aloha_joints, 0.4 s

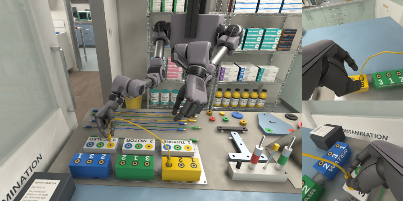R joints 46 -17 56 -19 -55 76, 770 -82 83, 42 57 -71, 68 -71 -17, 0, tips 13 35 124, 21 57 126, 5 45 63, -12 43 55, -28 40 51. L joints 52 -13 80 -19 -91 49, 708 174 223, 25 -36 -90, -77 -64 4, 11, tips 15 -28 124, 22 -65 126, 5 -44 74, -11 -40 66, -27 -37 60. Torso joints 543. Base. Camera 1159 332 537, -76 -43 -48, -49 87 1
[0.914, -0.232, 1.388, -0.328, -1.582, 0.857, 0.12, 0.015, -0.028, 0.124, 0.022, -0.065, 0.126, 0.005, -0.044, 0.074, -0.011, -0.040, 0.066, -0.027, -0.037, 0.060, 0.801, -0.301, 0.986, -0.332, -0.968, 1.324, 0.00, 0.013, 0.035, 0.124, 0.021, 0.057, 0.126, 0.005, 0.045, 0.063, -0.012, 0.043, 0.055, -0.028, 0.040, 0.051, 0.543, 0.000, 0.000, 0.000]

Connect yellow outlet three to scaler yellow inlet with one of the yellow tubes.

[0.914, -0.232, 1.388, -0.330, -1.582, 0.860, 0.12, 0.015, -0.027, 0.125, 0.022, -0.065, 0.126, 0.005, -0.044, 0.074, -0.012, -0.040, 0.066, -0.027, -0.038, 0.059, 0.799, -0.300, 0.968, -0.336, -0.949, 1.330, 0.00, 0.015, 0.044, 0.122, 0.020, 0.048, 0.122, 0.005, 0.044, 0.064, -0.012, 0.043, 0.055, -0.027, 0.040, 0.051, 0.543, 0.000, 0.000, 0.000]
